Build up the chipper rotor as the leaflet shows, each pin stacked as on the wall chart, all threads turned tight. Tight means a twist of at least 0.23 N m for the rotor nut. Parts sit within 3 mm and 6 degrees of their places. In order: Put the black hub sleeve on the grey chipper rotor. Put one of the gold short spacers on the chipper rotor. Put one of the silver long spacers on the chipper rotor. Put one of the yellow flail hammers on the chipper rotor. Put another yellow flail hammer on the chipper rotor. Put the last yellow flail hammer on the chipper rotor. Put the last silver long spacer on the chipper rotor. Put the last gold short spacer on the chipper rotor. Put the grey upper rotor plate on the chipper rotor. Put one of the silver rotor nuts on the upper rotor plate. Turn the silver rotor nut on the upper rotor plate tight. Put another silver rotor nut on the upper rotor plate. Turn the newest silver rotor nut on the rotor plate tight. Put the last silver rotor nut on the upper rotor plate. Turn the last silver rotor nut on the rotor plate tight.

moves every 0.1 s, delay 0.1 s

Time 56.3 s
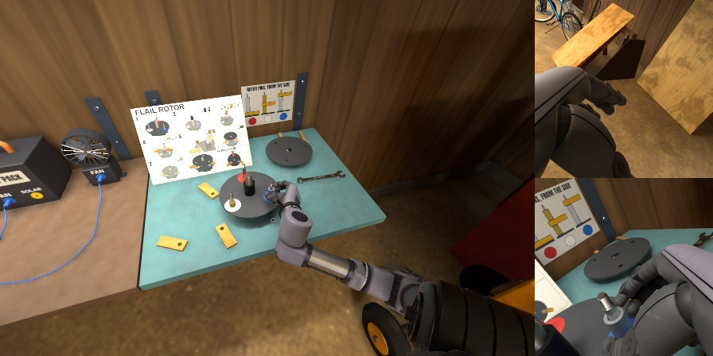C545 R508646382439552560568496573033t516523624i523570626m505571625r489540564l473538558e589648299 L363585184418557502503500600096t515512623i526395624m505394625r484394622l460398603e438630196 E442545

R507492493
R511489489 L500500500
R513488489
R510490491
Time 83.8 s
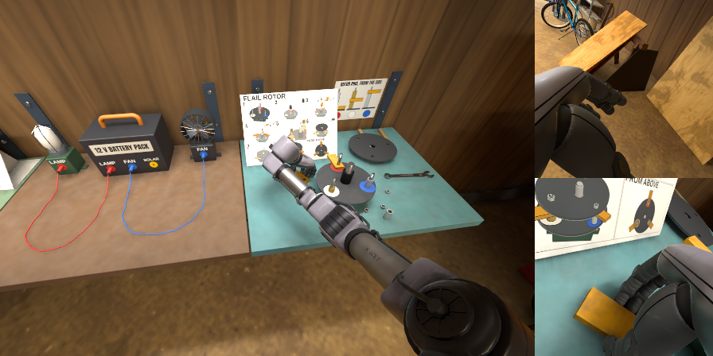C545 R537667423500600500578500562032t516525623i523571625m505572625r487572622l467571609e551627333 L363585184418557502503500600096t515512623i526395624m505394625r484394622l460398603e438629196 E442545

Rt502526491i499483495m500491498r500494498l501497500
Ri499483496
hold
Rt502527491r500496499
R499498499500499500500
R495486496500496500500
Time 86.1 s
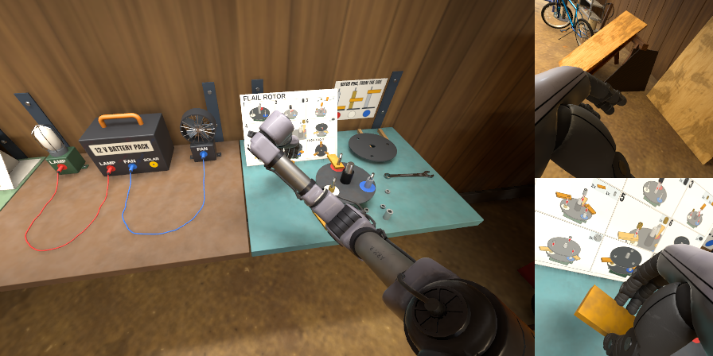C545 R515633408500600499534501594030t516526624i523571625m505571626r487568621l468567609e556625333 L363584184418557502503500600096t515512623i526395624m505394625r484394622l460398603e438628196 E442545

R500474501r500498500e500476501 L500475501e499476501
R500475500e500477501 L500476500e499477501
R500480500e501479500 L500481500e501480499
R500489500e502486499 L500490500e502488498
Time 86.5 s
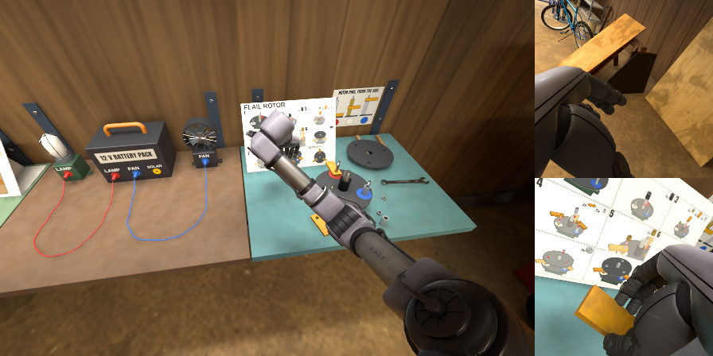C545 R515632408499600500534501594030t516526624i523571625m505571626r487568622l468567609e556625333 L363584184418557502503500600096t515512623i526395624m505394625r484394622l460398603e438628197 E442545

hold
hold
hold
hold
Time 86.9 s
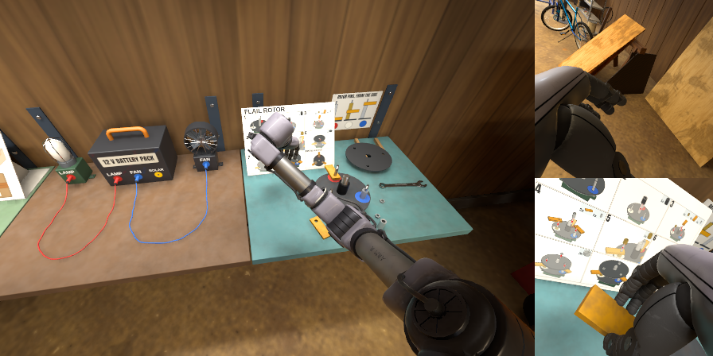C545 R515634408500600499534501594030t516526624i523571625m505571626r487567622l468567609e556627333 L363585184418557503503500600096t515512623i526395624m505394625r484394622l460398603e438630196 E442545

hold
B500500496
B500500487
B500500474
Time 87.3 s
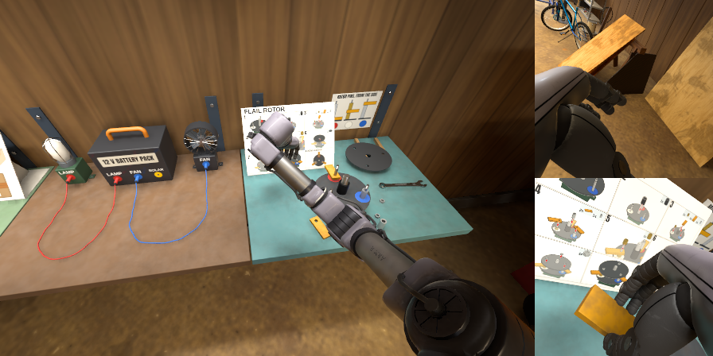C545 R515634408499600499534501594030t516526624i523571625m505571626r487567622l468567609e557627333 L363585184418557502503500600096t515512623i526395624m505394625r484394622l460398603e438630197 E442545

B500500461
B500501449
Rt502527490i499483495m500490496 B500501440
B500501431
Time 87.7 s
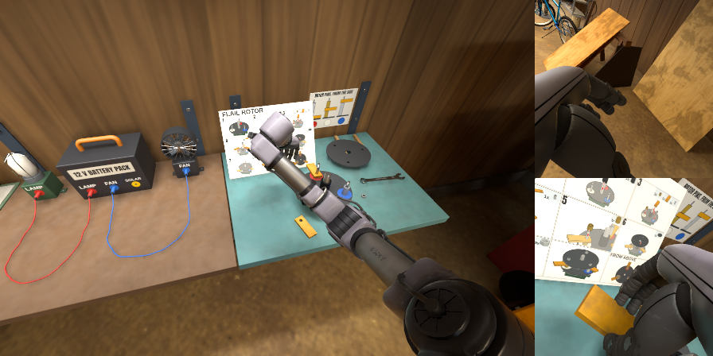C545 R515634408499600500534501594030t516526624i523571625m505571626r487567622l468567609e559627333 L363585184418557502503500600096t515512623i526395624m505394625r484394622l460398603e438630199 E442545

B500501427
B500501423
L500500500 B500500425
B500500426
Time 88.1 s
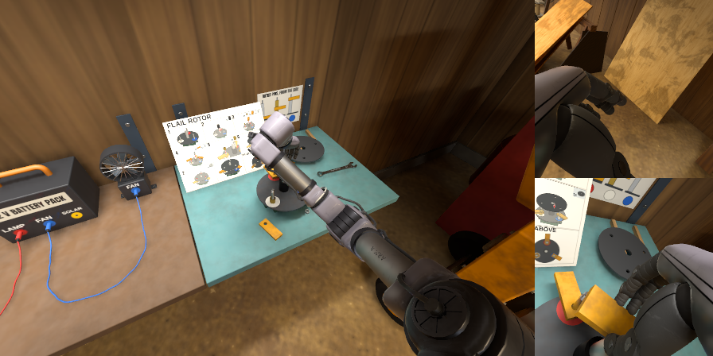C545 R515634408499600499534501594030t515526624i523571625m505571625r487568622l468567609e559627333 L363585184418557502503500600096t515512623i526395624m505394625r484394622l460398603e438630199 E442545

B500501429
B499501437
B499500446
B500500456
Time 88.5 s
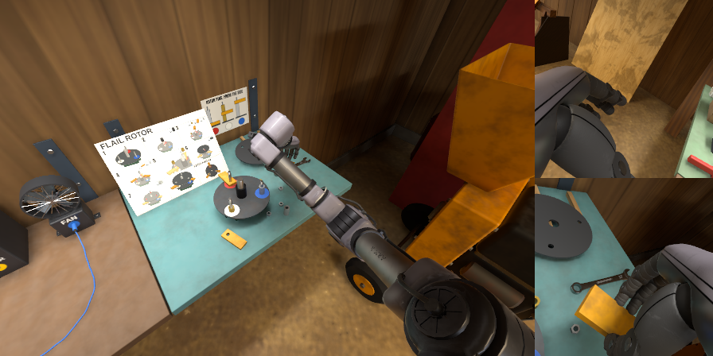C545 R515634408499600499534501594030t515526624i523571625m505571625r487568622l468567609e558627333 L363585184418557502503500600096t515512623i526395624m505394625r484394622l460398603e438630198 E442545

B500501468
B500501480
hold
hold
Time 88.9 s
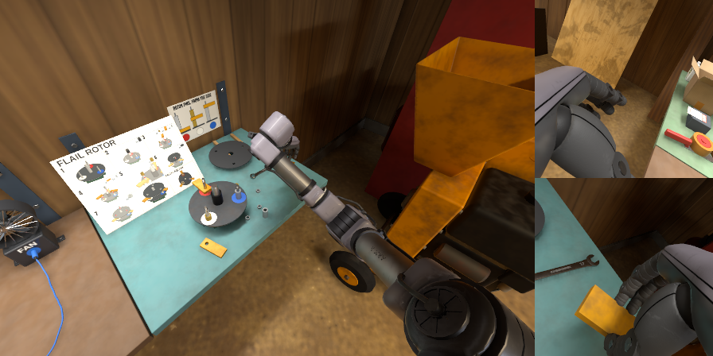C545 R515634408499600499534501594030t515526624i523571625m505571625r487568622l468567609e556627333 L363585184418557502503500600096t515512623i526395624m505394625r484394622l460398603e438630196 E442545

hold
hold
hold
R489500492500492500500
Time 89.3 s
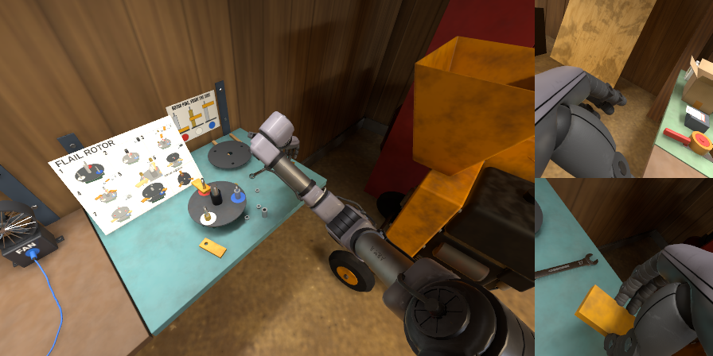C545 R515634408500600499534501594030t515526624i523571625m505571625r487568622l468567609e556627333 L363585184418557502503500600096t515512623i526395624m505394625r484394622l460398603e438630196 E442545

R476501484500483500500
R465502475500475500500
R457502470500470500500
R454502468500467501500
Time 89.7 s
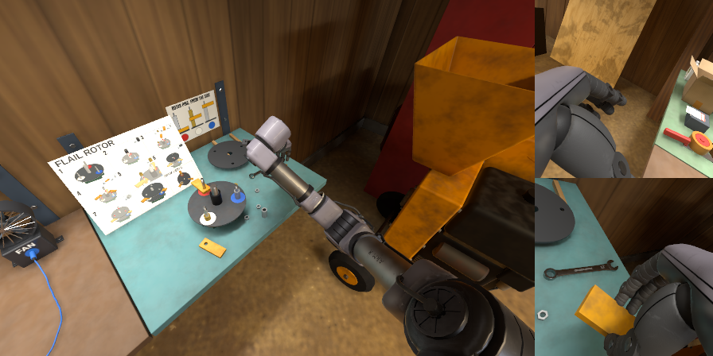C545 R504635400500600500507500600030t515526624i523571625m505571625r487568622l468567609e553632329 L363585184418557502503500600096t515512623i526395624m505394625r484394622l460398603e438630196 E442545

R454502467499467501500
R453502466499466501500
R452502467500466501500
R452502467500466501500
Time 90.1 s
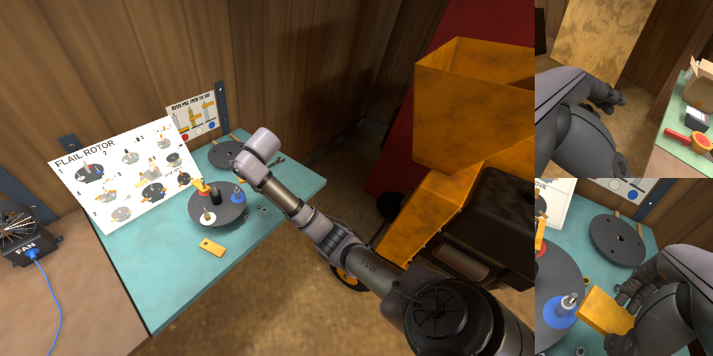C545 R484636386500600499459501591030t515526624i523571625m505571625r487568622l468567609e544637323 L363585184418557502503500600096t515512623i526395624m505394625r484394622l460398603e438630196 E442545

R452502467500466501500
R452502467500466500500
R453503467499466500500
R455505468499467501500
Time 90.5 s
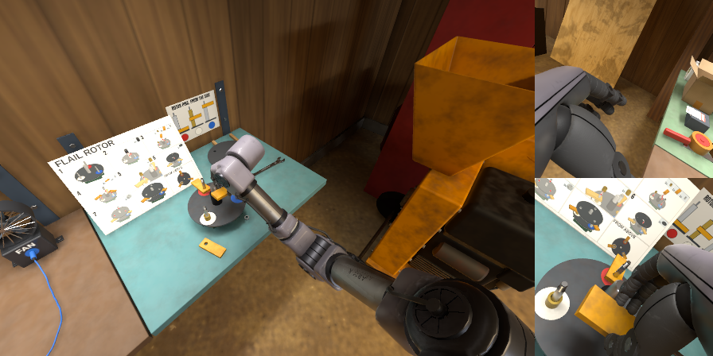C545 R464637372501600500420501560030t515526624i523571625m505571625r487568622l468567609e530638316 L363585184418557502503500600096t515512623i526395624m505394625r484394622l460398603e438630196 E442545

R459509471500470501500
R473517481500480501500
R486521490499490501500
R497516497499497500500t504527491m500489495r499499500
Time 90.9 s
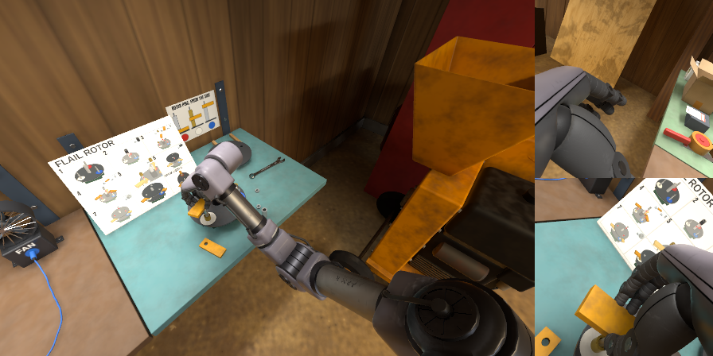C545 R450643361500600499404500527030t515526624i523571625m505571625r487568622l468567609e523638311 L363585184418557502503500600096t515512623i526395624m505394625r484394622l460398603e439630196 E442545

hold
hold
hold
hold
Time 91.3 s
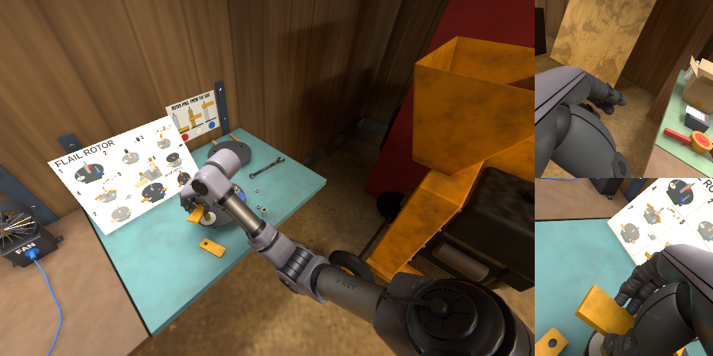C545 R449646361500600499403500526030t516526624i523571625m505571624r487567622l468567609e523639310 L363585184418557503503500600096t515512623i526395624m505394625r484394622l460398603e438630196 E442545

hold
R499500500503500500500
R499502499507499500500
R499505498510498499500
R500506499508498499500
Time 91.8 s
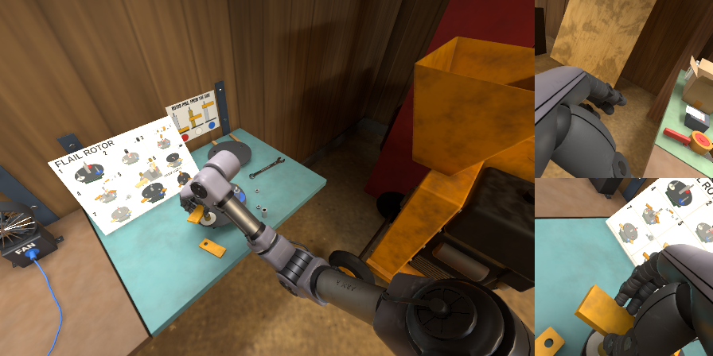C545 R449646361500600505403499525030t516526624i523571625m505571624r487567622l468567609e523641307 L363585184418557502503500600096t515512623i526395624m505394625r484394622l460398603e438630196 E442545

R500505499
R500504500501500500500
R500504500
R500505500
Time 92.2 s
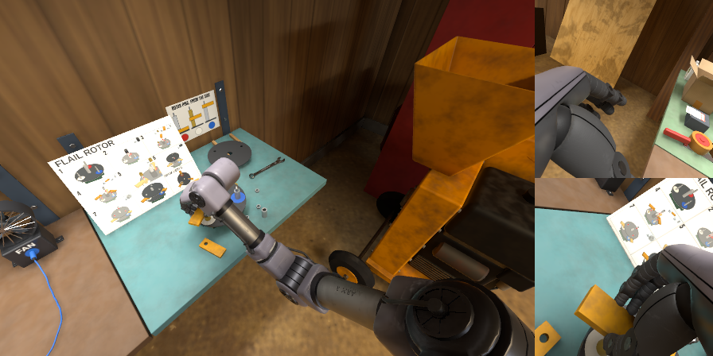C545 R449649361501599511403498524030t516526624i523571625m505571624r487567622l468567609e523642305 L363585184418557502503500600096t515512623i526395624m505394625r484394622l460398603e438630196 E442545

R500504500
R500504501
R499504500
R500504500
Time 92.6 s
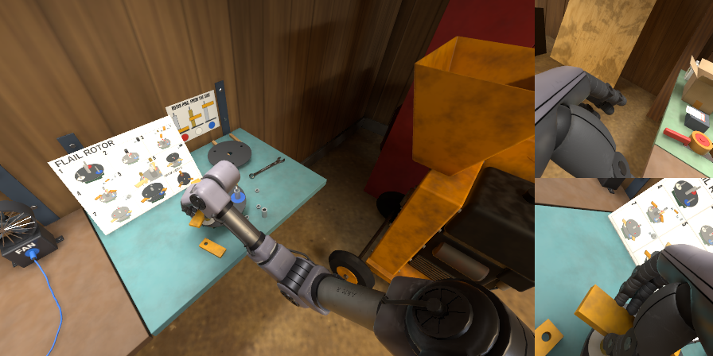C545 R449651361501599511403498524030t516526624i523571625m505571624r487567622l468567609e524643305 L363585184418557502503500600096t515512623i526395624m505394625r484394622l460398603e438630196 E442545

R500504500
hold
hold
hold
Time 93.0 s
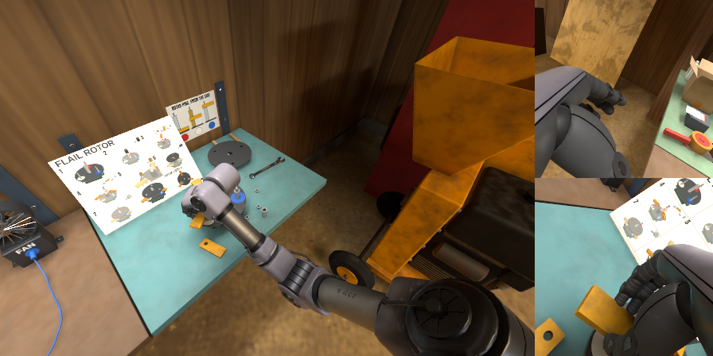C545 R449653361501599511403498524030t516526624i523571625m505571624r487567622l468567609e524643304 L363585184418557502503500600096t515512623i526395624m505394625r484394622l460398603e438630196 E442545

R500506500
R500512500t502527490m500490497r499499500
R500514500
R500512500
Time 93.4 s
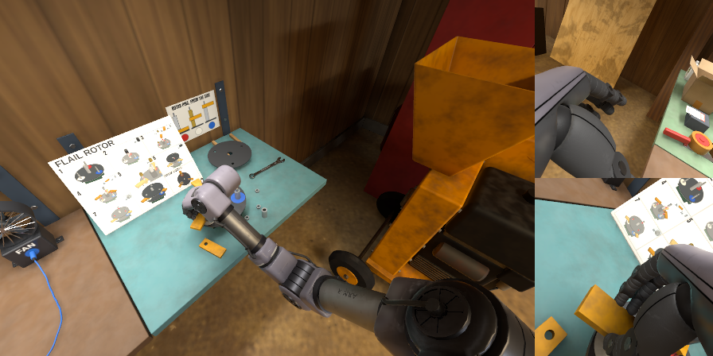C545 R449656361501599510403498524030t515526624i523571625m505571624r487567622l468567609e525645303 L363585184418557502503500600096t515512623i526395624m505394625r484394622l460398603e438630196 E442545

R500509500
R500506500
hold
hold
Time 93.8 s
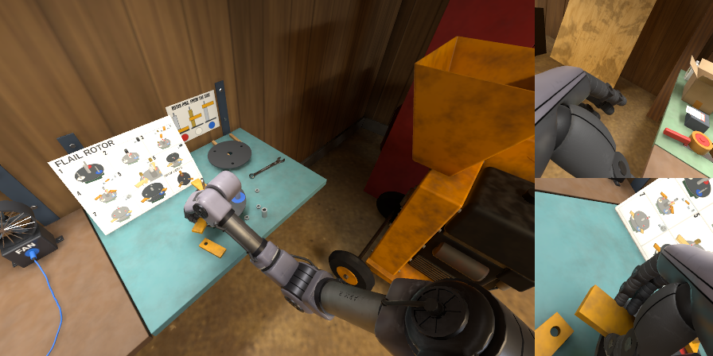C545 R449660361501599511403498524030t515526624i523571625m505571625r487568622l468567609e526645302 L363585184418557502503500600096t515512623i526395624m505394625r484394622l460398603e438630196 E442545

R500501500t502520494i499487497m500492498r499499500
Rt501507498i500496499m500497499
Rt500499500i500501500m500501500r500501500
Rl500501500
